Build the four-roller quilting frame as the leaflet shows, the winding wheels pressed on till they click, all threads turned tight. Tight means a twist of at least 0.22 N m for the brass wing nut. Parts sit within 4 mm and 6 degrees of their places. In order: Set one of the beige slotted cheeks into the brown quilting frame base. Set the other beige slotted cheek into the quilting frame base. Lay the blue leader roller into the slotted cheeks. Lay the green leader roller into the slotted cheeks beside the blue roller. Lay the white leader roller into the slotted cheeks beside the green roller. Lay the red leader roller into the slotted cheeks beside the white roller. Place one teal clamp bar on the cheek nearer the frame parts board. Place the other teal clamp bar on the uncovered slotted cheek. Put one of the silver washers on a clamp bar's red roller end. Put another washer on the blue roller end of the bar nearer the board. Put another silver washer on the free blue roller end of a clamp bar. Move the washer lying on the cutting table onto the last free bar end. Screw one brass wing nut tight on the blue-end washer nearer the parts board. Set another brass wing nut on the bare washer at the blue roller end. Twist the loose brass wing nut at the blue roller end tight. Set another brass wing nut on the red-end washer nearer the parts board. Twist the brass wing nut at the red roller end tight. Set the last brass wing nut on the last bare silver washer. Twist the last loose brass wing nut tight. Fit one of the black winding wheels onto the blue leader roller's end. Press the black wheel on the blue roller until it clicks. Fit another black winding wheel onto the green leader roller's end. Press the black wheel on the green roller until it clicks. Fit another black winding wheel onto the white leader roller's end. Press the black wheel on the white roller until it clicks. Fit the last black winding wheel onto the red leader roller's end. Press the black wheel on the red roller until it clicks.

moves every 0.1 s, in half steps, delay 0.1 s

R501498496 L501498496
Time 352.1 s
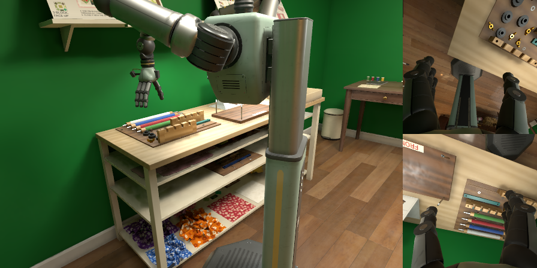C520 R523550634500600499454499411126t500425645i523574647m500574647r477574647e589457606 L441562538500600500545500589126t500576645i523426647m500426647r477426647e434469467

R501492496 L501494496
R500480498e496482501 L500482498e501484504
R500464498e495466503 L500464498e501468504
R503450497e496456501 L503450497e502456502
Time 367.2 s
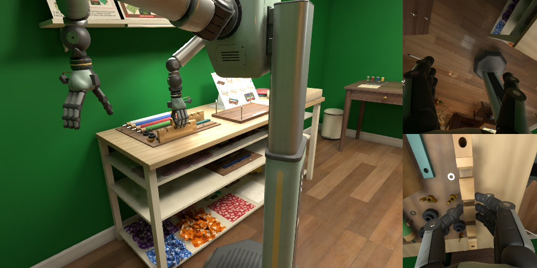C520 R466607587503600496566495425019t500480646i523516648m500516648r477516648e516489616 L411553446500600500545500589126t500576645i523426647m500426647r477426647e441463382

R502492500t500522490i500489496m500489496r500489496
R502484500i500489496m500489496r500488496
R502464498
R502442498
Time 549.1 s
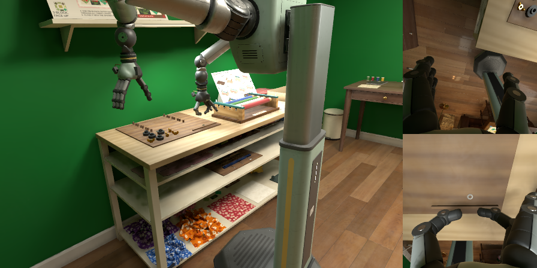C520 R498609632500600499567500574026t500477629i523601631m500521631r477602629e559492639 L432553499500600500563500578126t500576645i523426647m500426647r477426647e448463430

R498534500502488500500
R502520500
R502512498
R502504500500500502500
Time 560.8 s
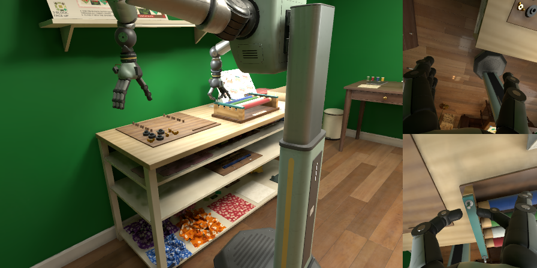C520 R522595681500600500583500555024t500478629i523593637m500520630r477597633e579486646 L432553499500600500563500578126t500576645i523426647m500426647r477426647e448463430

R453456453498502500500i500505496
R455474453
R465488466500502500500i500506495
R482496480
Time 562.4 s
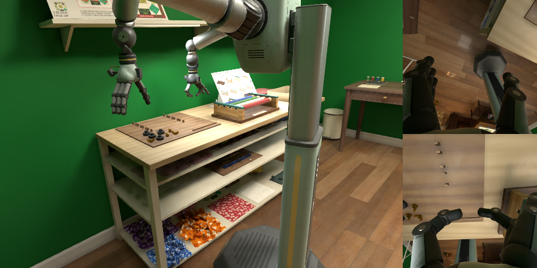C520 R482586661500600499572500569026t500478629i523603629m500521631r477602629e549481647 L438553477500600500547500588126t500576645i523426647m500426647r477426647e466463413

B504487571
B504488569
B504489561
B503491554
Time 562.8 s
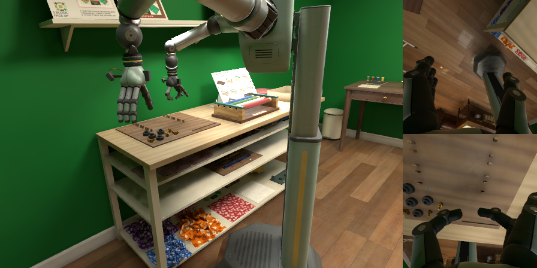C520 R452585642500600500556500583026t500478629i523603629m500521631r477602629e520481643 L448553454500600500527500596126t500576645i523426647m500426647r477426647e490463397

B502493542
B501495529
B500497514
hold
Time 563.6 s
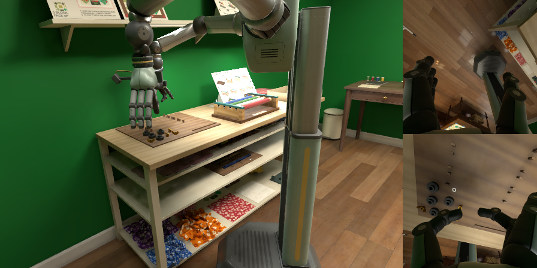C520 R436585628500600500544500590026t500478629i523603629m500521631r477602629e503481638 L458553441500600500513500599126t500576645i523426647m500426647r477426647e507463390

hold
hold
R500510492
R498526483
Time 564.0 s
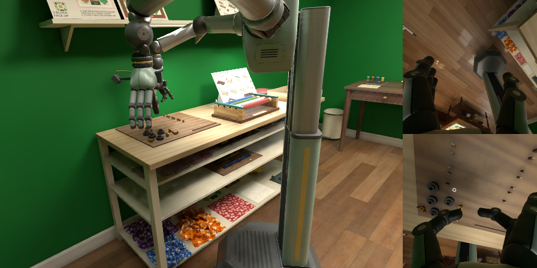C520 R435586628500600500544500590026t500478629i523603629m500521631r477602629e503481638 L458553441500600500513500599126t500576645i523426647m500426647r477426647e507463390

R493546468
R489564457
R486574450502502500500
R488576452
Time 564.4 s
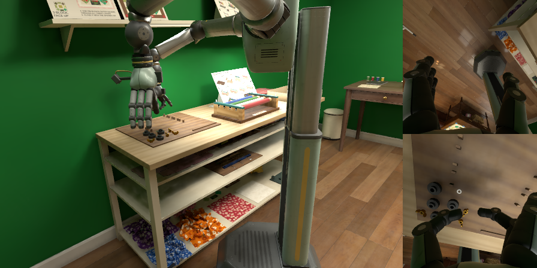C520 R433597620501600500544500590026t500478629i523603629m500521631r477602629e499487633 L458553441500600500513500599126t500576645i523426647m500426647r477426647e507463390

R492574461
R496568472
R499550485
R501530494
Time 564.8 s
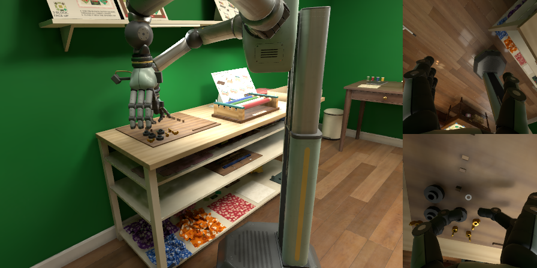C520 R431613612501600500544500590026t500478629i523603629m500521631r477602629e493498624 L458553441500600500513500599126t500576645i523426647m500426647r477426647e507463390

R502518498
R502512500
hold
hold
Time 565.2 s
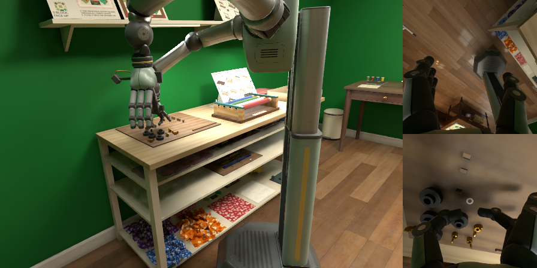C520 R431617612500600500544500590026t500478629i523603629m500521631r477602629e492502622 L458553441500600500513500599126t500576645i523426647m500426647r477426647e507463390

hold
R502500500
R502504500500502500500
R504508501498502498500
R504510501
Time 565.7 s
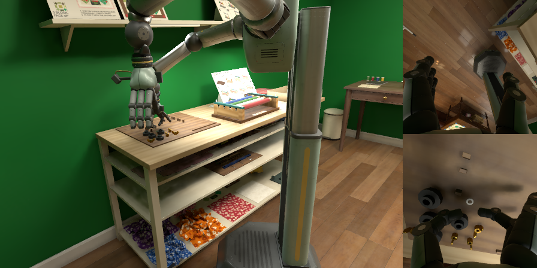C520 R431618612500600500545500589026t500478629i523603629m500521631r477602629e492503621 L458553441500600500513500599126t500576645i523426647m500426647r477426647e507463390

R502510500500500500500
R502508500
R504508501
R504510501
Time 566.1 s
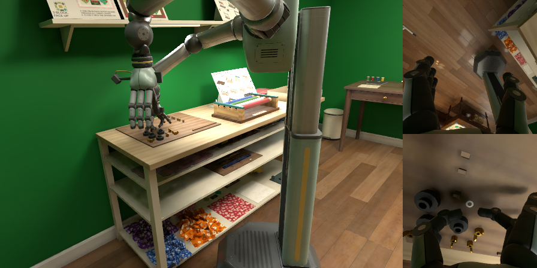C520 R430620612501600500545500589026t500478629i523603629m500521631r477602629e492505619 L458553441500600500513500599126t500576645i523426647m500426647r477426647e507463390

R504510501
R502510500
R502508500
R504508501
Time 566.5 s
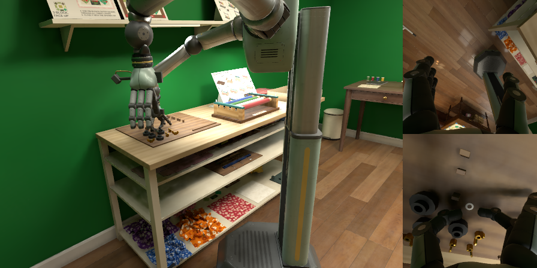C520 R430623612501600500545500589026t500478629i523603629m500521631r477602629e492506618 L458553441500600500513500599126t500576645i523426647m500426647r477426647e507463390

R503508503
R504510501
R504510501
R504498501i500501499
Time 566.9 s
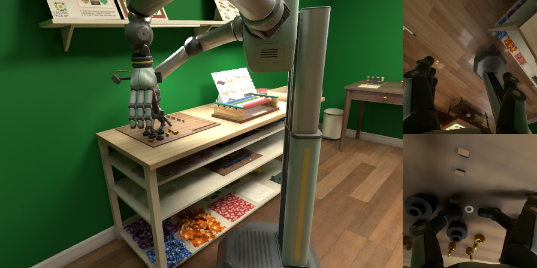C520 R430625612501600500545500589026t500478629i523603629m500521630r477602629e491508617 L458553441500600500513500599126t500576645i523426647m500426647r477426647e507463390

Ri500501499m500500501
Ri500499500
R502498500
Ri500501499
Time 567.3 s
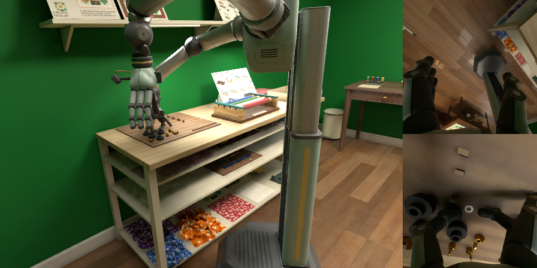C520 R431625612501600500545500589026t500478629i523602630m500521630r477602629e492508617 L458553441500600500513500599126t500576645i523426647m500426647r477426647e507463390

hold
Ri500502498
R502500498i500502498
R504502499t500501500m500499500
Rt500504500m500495500
R504500501t500505500i500501499
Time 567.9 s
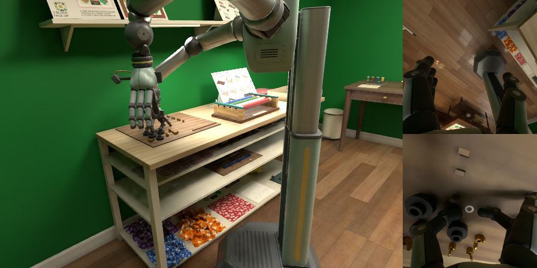C520 R430625612501600500545500589025t500478629i523601630m500521630r477602629e491508617 L458553441500600500513500599126t500576645i523426647m500426647r477426647e507463390

Rm500495500
Rt500503500m500495500
Rt500503500m500495500
Rm500495500
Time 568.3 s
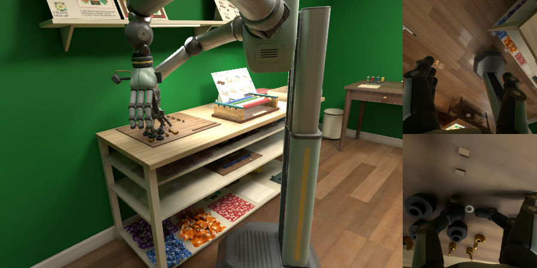C520 R431625612501600500545500589015t500482629i523601630m500515630r477602629e491508617 L458553441500600500513500599126t500576645i523426647m500426647r477426647e507463390

Rt500503500m500495500
Rt500504500m500495500
Rt500499500m500499500
Rt500501499i500500499m500497498r500498502
Rt500502498i500497503m500495497r500494505
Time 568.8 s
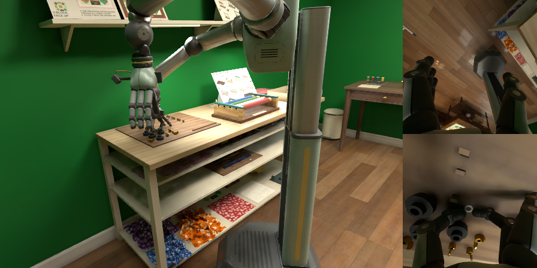C520 R431624612501600500545500589010t500484630i523601631m500511631r477602629e491508617 L458553441500600500513500599126t500576645i523426647m500426647r477426647e507463390

Ri500494505
Rt500504498i500493506m500495497r500494505
Ri500492506r500494505
R502500498r500494505
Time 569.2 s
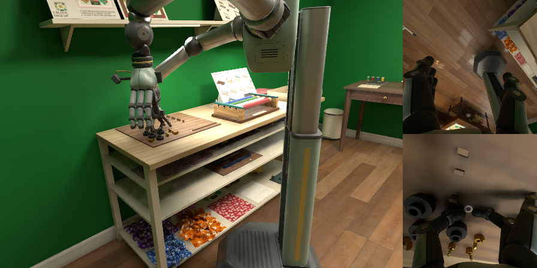C520 R431624612501600501545499589010t500484629i523599632m500511630r477599632e491508617 L458553441500600500513500599126t500576645i523426647m500426647r477426647e507463390

hold
R502498500500500500500r500494505
R502498500
R501496496496500501500i500493505r500495504
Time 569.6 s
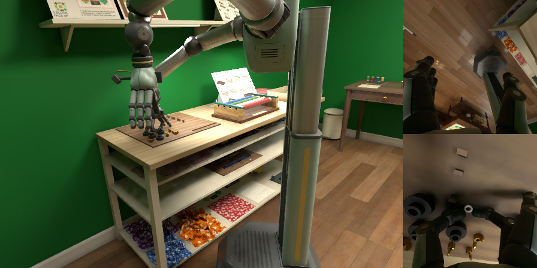C520 R431624612502600502545497589010t500484629i523596635m500511630r477596635e491508616 L458553441500600500513500599126t500576645i523426647m500426647r477426647e507463390

R501484496495500503500
R502470498
R506448501498502502500i500493504
R510424500498504502500
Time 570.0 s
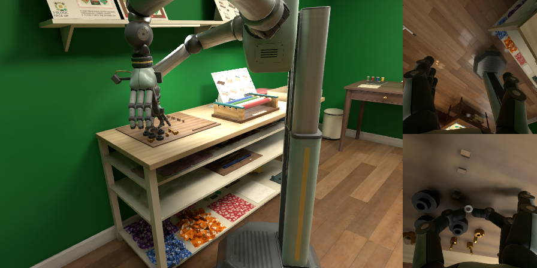C520 R431620612501600500545499589010t500484629i523590639m500511630r477592638e492505619 L458553441500600500513500599126t500576645i523426647m500426647r477426647e507463390

R523406497498510500500i500495503
R536400494498516500500i500495503
R545402491498520500500
R547410492498522500500
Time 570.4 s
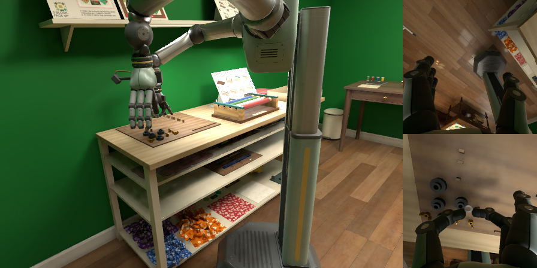C520 R436600611500600499553501585010t500484629i523584642m500511630r477592638e497493631 L458553441500600500513500599126t500576645i523426647m500426647r477426647e507463390

R540428494500518500500
R528452496500512498500
R515476497498508498500
hold
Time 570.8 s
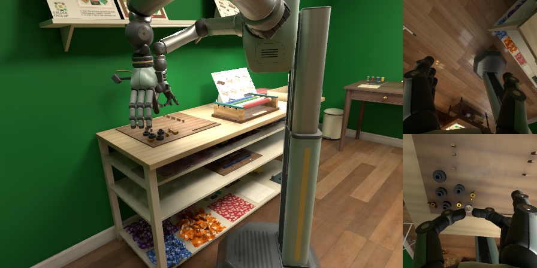C520 R443587609499600499563501578010t500484629i523583643m500511630r477592638e504485640 L458553441500600500513500599126t500576645i523426647m500426647r477426647e507463390

hold
R502498500
hold
hold
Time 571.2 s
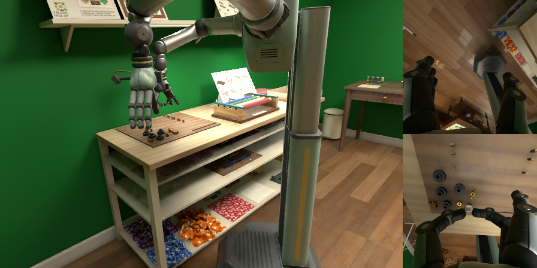C520 R443586609500600499564501577010t500484629i523582643m500511630r477592638e505484640 L458553441500600500513500599126t500576645i523426647m500426647r477426647e507463390

B499499497
B496493487
B491484470
B486476454
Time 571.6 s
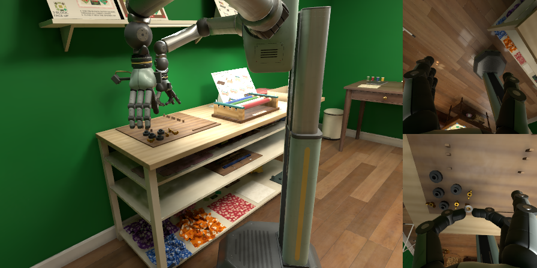C520 R447586614500600499566500575010t500484629i523582643m500511630r477592638e507484642 L457554444500600501516499599126t500576645i523426647m500426647r477426647e506463392

B482471443
B479467436
B479467435
B480469439
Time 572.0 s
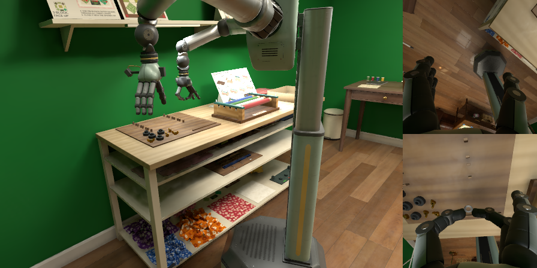C520 R477587648500600499578501563010t500484629i523582643m500511630r477592638e538484663 L457553480500600500533500594126t500576645i523426647m500426647r477426647e495463416

B484474449
B488481463
B494490478
B498495489
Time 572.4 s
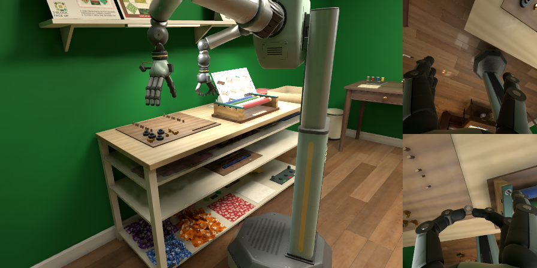C520 R504587670499600498586501551010t500484629i523582643m500511630r477592638e570484677 L461553506500600500546500589126t500576645i523426647m500426647r477426647e490463440

B499491483
B497481468
R510500508500500500500 B494472453
B492464440
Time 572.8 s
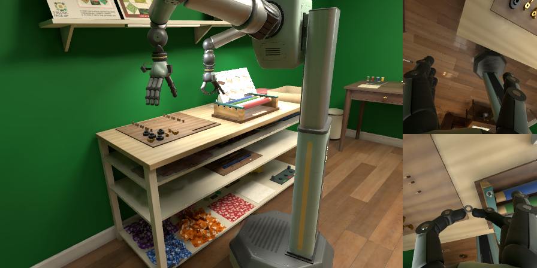C520 R515586678500600500589500545010t500484629i523582643m500511630r477592638e581484682 L460555518501600501552499586126t500576645i523426647m500426647r477426647e487463450

B492461434
B492461434
B492464440
B493470449
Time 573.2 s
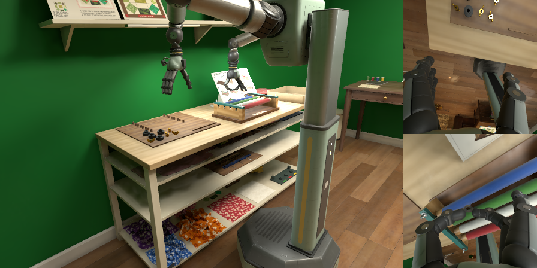C520 R558587706500600499596501527010t500484629i523582643m500511630r477592638e620484694 L473553560500600500568500574126t500576645i523426647m500426647r477426647e483463485

B496480464
B498489479
R495498495
hold
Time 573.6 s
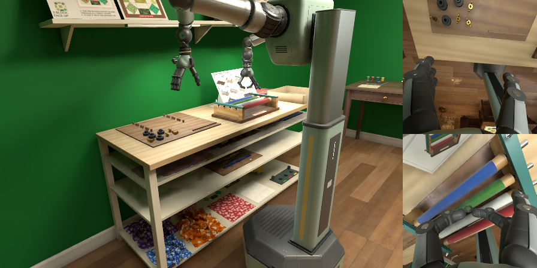C520 R578586715499600499598501518010t500484629i523582643m500511630r477592638e644484698 L480553577500600500574500567126t500576645i523426647m500426647r477426647e484463505

hold
hold
hold
hold
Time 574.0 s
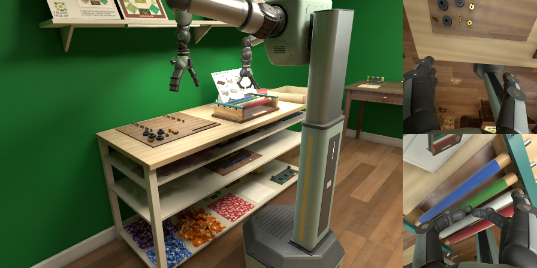C520 R577586714500600499598500518010t500484629i523582643m500511630r477592638e643484698 L479554576500600500574500567126t500576645i523426647m500426647r477426647e484463506

hold
hold
hold
R502498500
